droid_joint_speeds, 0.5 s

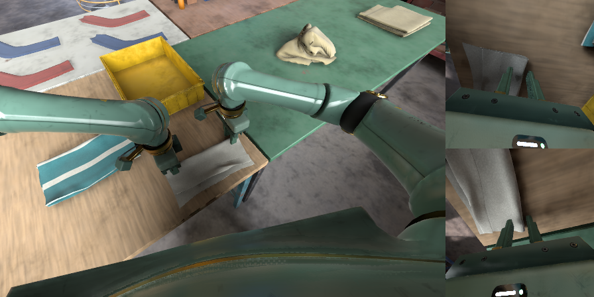R joints 69 27 -72 104 108 -123 5, 453 -99 828, -3 0 -100, 95 31 -3, 28. L joints 99 28 -111 118 104 -85 44, 388 91 827, -1 0 -100, 95 30 -1, 30. Torso joints 272. Base. Camera 158 -13 1289, 48 -10 -87, -20 -98 0

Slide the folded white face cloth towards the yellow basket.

[-0.08, -0.01, 0.00, -0.03, -0.11, 0.05, -0.07, 0.75, -0.07, -0.01, -0.02, -0.03, -0.08, 0.03, 0.02, 0.73, 0.000, 0.000, 0.000, 0.000]
